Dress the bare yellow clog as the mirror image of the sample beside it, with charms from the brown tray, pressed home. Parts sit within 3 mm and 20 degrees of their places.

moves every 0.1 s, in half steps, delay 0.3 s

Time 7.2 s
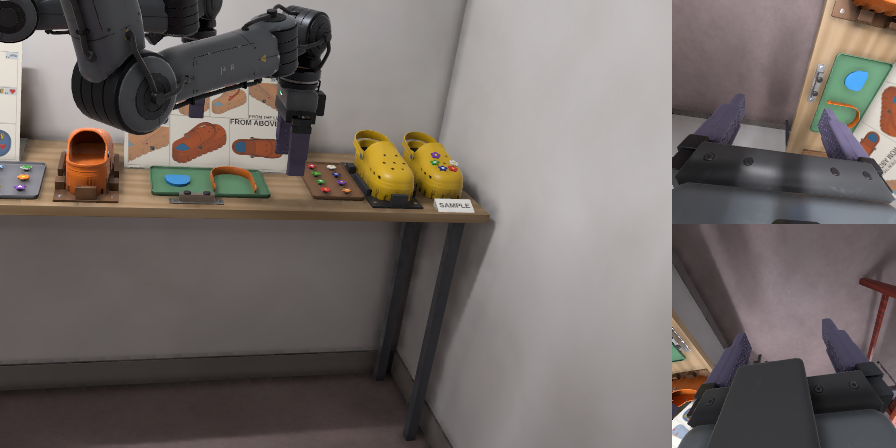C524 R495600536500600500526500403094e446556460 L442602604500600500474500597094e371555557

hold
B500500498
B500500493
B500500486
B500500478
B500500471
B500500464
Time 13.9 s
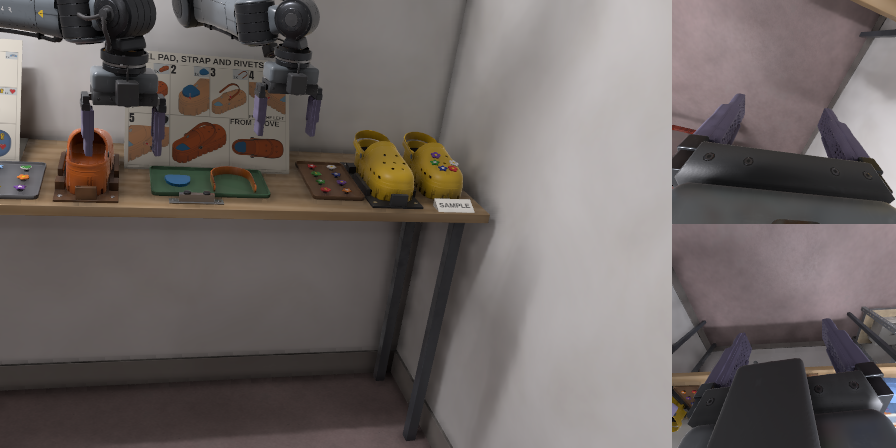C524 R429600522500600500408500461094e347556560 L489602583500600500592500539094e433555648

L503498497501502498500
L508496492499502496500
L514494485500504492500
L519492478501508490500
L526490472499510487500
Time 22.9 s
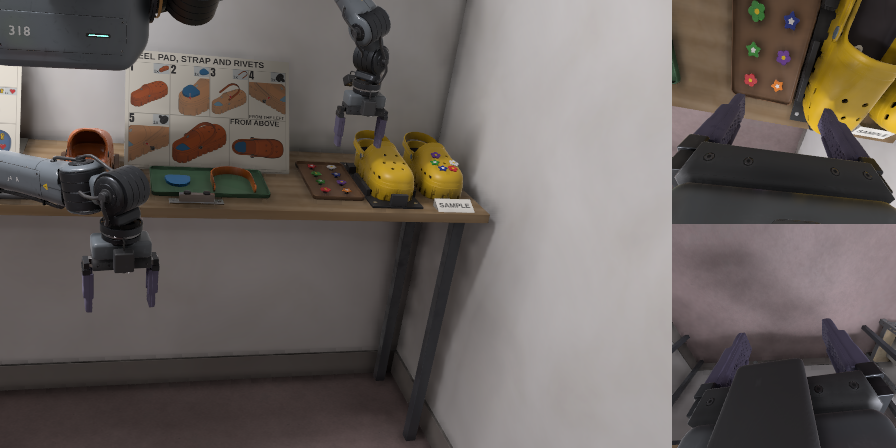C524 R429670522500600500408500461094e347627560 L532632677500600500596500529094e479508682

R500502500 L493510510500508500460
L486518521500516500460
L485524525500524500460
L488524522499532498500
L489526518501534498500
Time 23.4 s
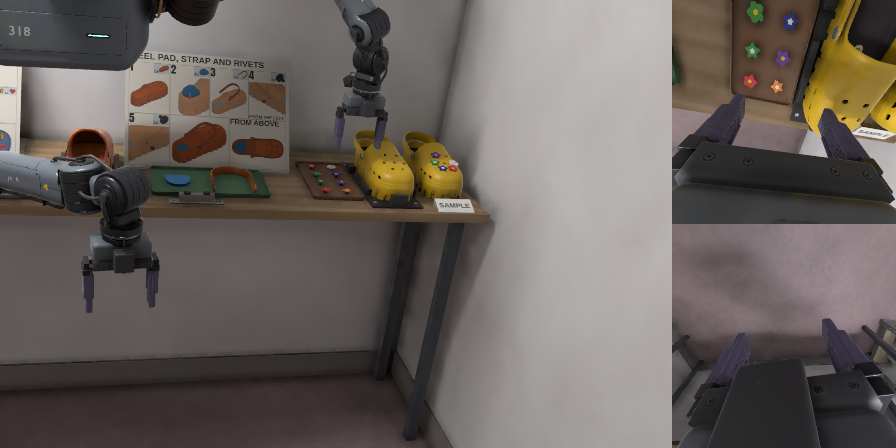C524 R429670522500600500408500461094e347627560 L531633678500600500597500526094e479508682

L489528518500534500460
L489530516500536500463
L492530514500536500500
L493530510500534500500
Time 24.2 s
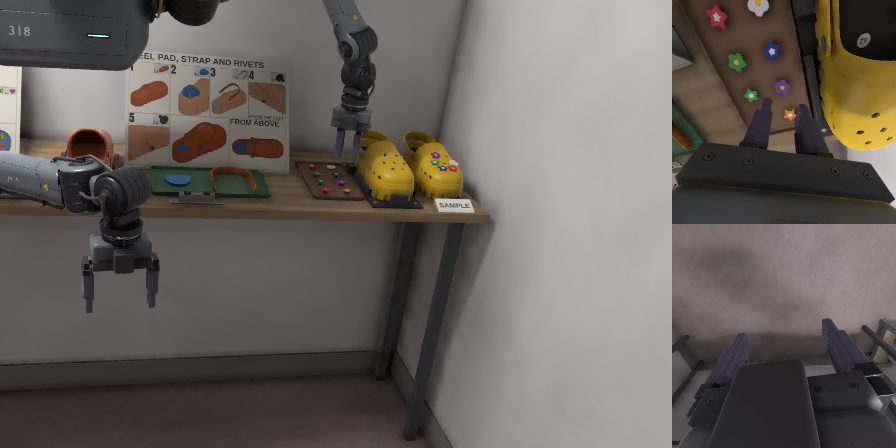C524 R429670522500600500408500461094e347627560 L526646686500600500596500474031e484513680

L499540502500506500500
L499526502
L500508500
hold
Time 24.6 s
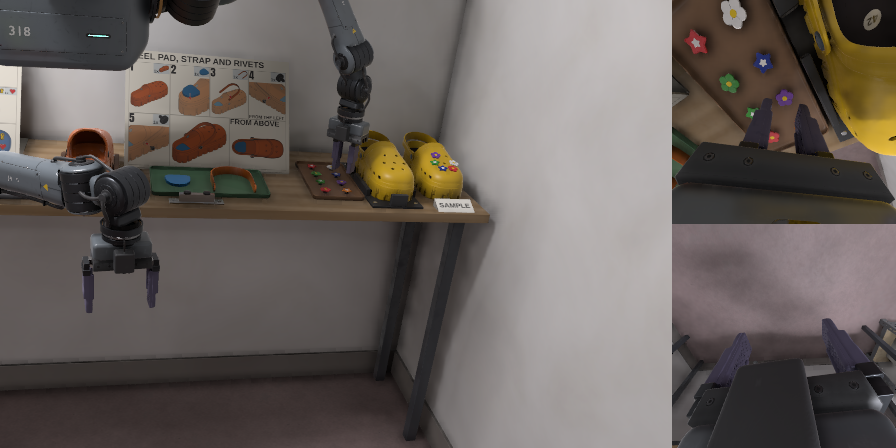C524 R429670522500600500408500461094e347627560 L525655687500600500590500456031e489519679

hold
L499514502500498500500
L499526502502496501500
L500524500
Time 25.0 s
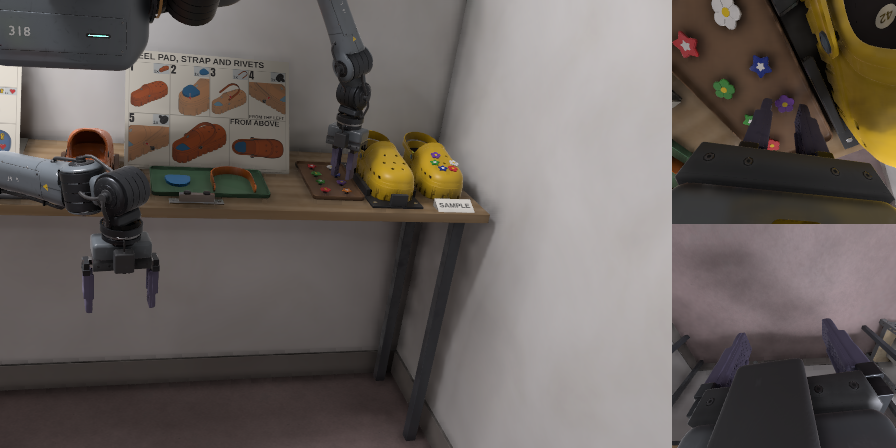C524 R429670522500600500408500461094e347627560 L525657687500600500590500456031e490519679

L500514500
L502506501
hold
hold
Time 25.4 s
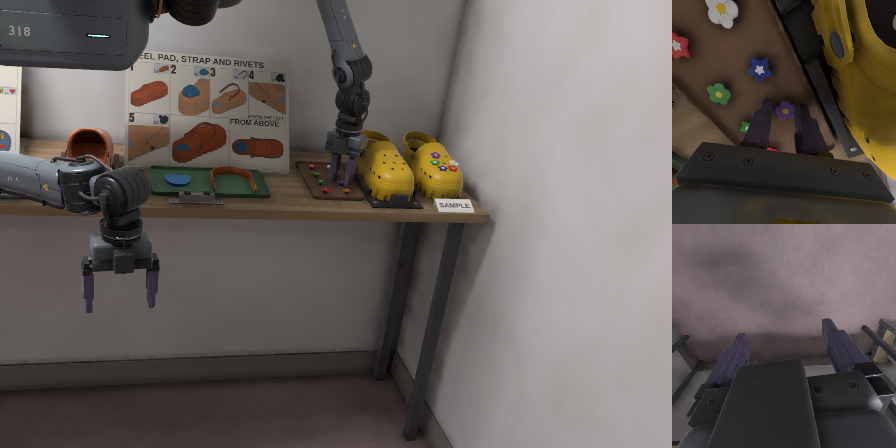C524 R429670522500600500408500461094e347627560 L525661687500600500590500457031e492523679

L500500500500500500497
L498500501500500500496
hold
L500500500
L501500498500500500497
hold
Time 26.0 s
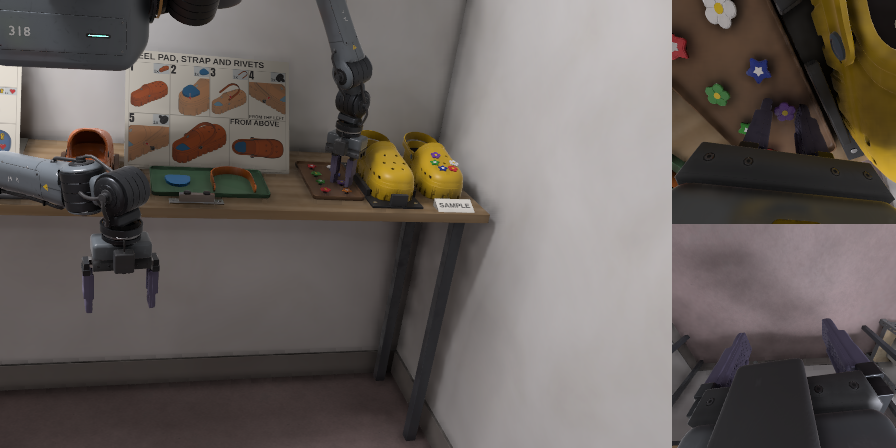C524 R429670522500600500408500461094e347627560 L525662688500600501591500457030e492523679

hold
hold
L502476501
L506448502
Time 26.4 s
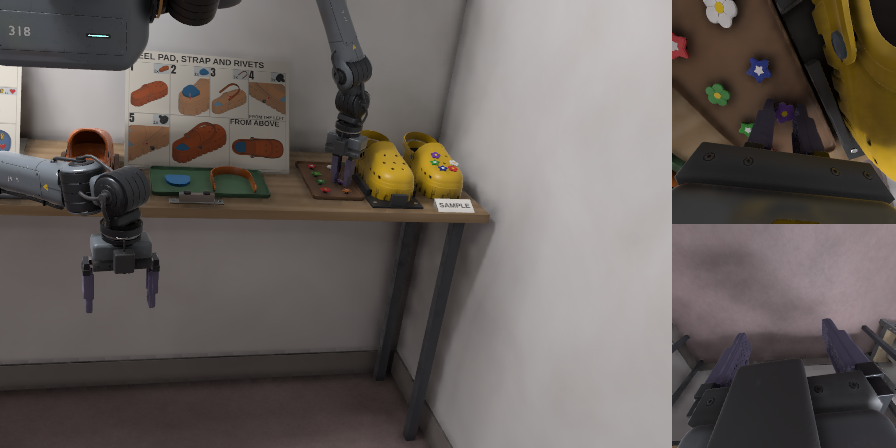C524 R429670522500600500408500461094e347627560 L525662687500600501591500457025e492523679

L514422502507502506500e482446491
L523406500516502511500e492442475
L539404494520502512500
L554412494521502514500
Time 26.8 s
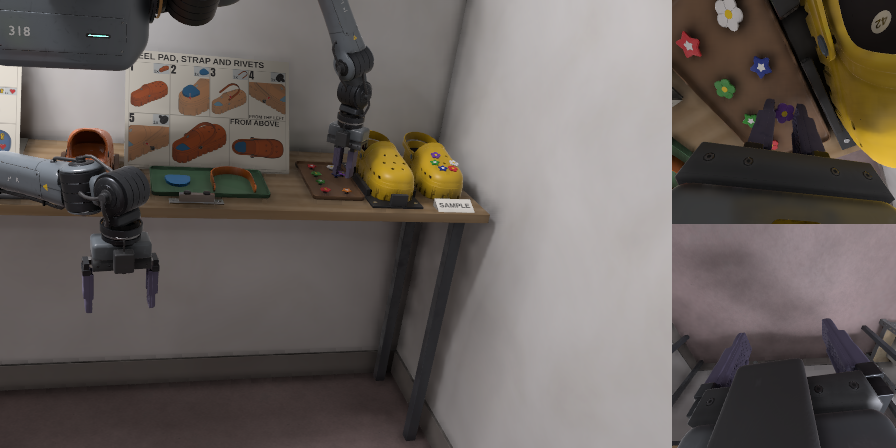C524 R429671522500600500408500461094e347627560 L527651688499600503590502457025e489516678

L569428492521502514500
L584444490519502514500
L594466491518502511500
L596486491516502511500
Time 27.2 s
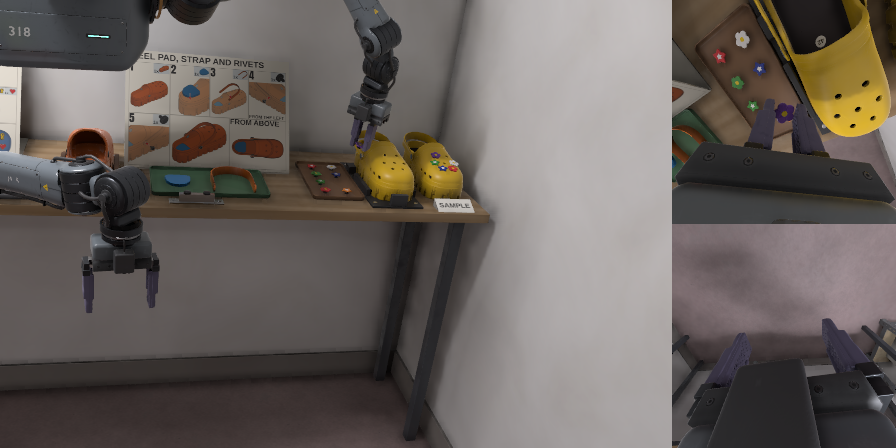C524 R429670522500600500408500461094e347627560 L538632687490598518589518457025e493507668

L568510494509500507500
L537526500
L515520504
L503508503
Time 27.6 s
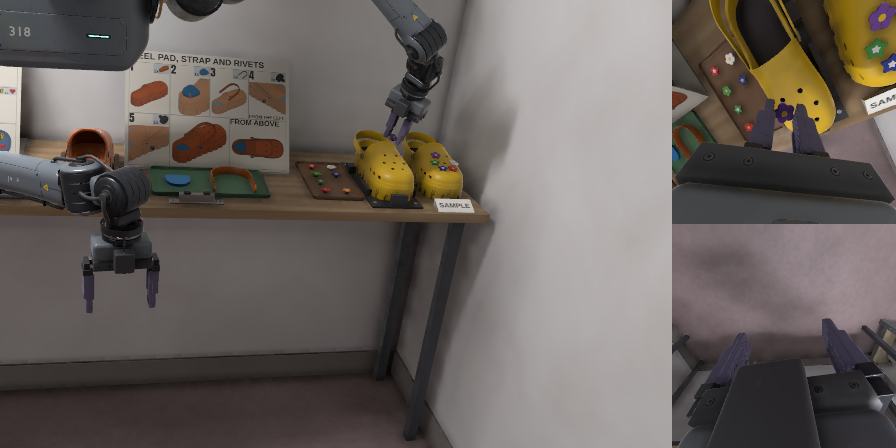C524 R430670522500600500408500461094e347627560 L557628685482594528587528459025e507517656

hold
hold
L501516513
L500532523500502500500
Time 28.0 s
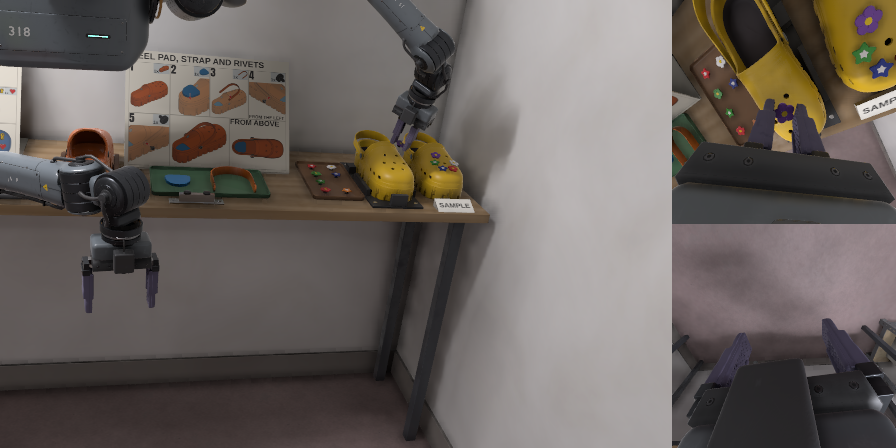C524 R429670522500600500408500461094e347627560 L559631686483594528587528459025e508520655

L499530518
L497520510
L499512504
L499508502501500498504
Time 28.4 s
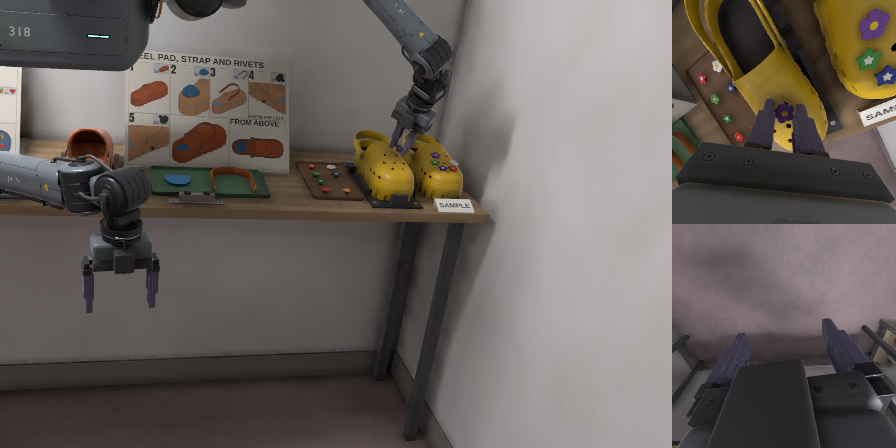C524 R429670522500600500408500461094e347627560 L559635689483594529586529458025e509523656

hold
L500500500500500500500
hold
hold
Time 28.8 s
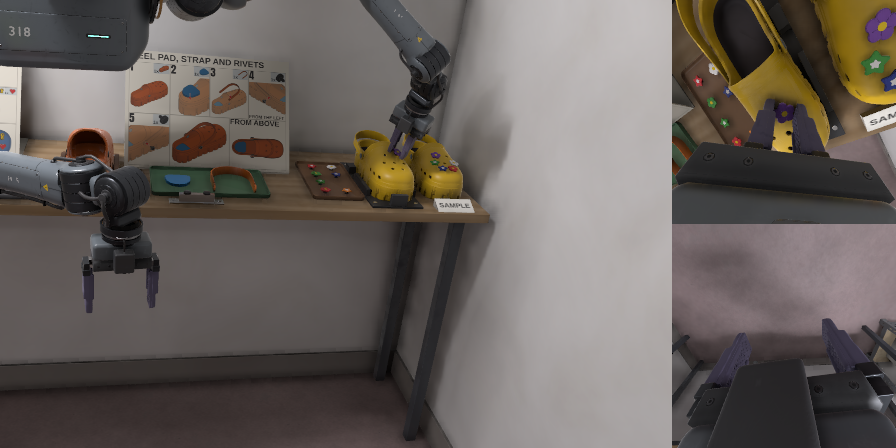C524 R429670522500600500408500461094e347627560 L558637690483594529586528458025e510525656

hold
L500498500500498500500
L501490498501488496500
L504484495504480493500
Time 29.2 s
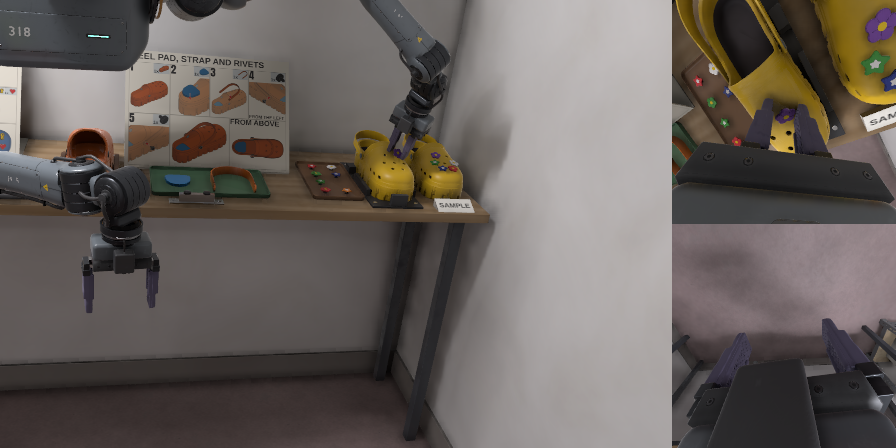C524 R429670522500600500408500461094e347627560 L558637690483594529586528458029e510525656

L503488497504484495500
L501496498
hold
hold
